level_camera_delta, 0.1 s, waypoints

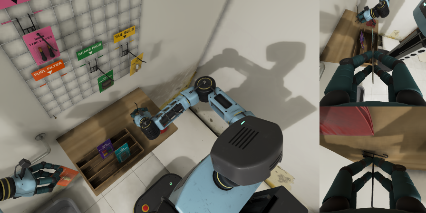R 30 979 516, -23 67 71, -89 15 -43, 0, tips 19 -8 131, 19 6 130, -19 9 131, -19 -9 131. L -243 770 153, 67 61 43, 69 -28 -67, 0, tips 19 6 130, 19 -6 130, -19 -6 130, -19 6 130. Base. Camera 1818, 12 86 50, 99 -14 0

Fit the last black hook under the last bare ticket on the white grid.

R500500500500500500516t500492500i500510501m500507500r500492500 L500500500500500500500t500487494i500521488m500523485r500481489 B500500500
